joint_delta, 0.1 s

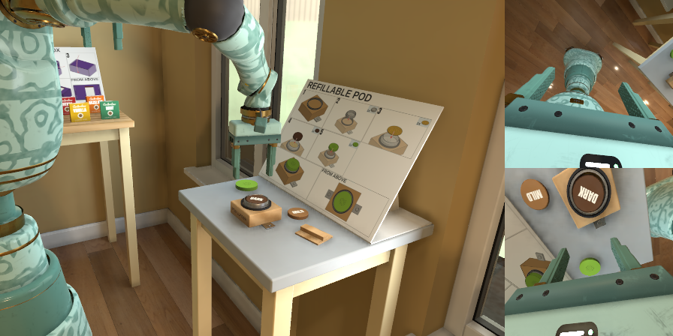R joints 83 85 -107 103 103 -74 -9, 348 -489 78, -1 0 -100, -77 64 1, 72. L joints 121 12 -98 107 -95 98 -119, 349 -6 339, 0 0 -100, 0 -100 0, 110. Torso joints 403. Base. Camera -412 -922 403, 82 47 -34, 51 -86 3

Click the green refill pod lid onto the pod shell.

R569415433463518504543500 L501500501500501501499500 B500500500
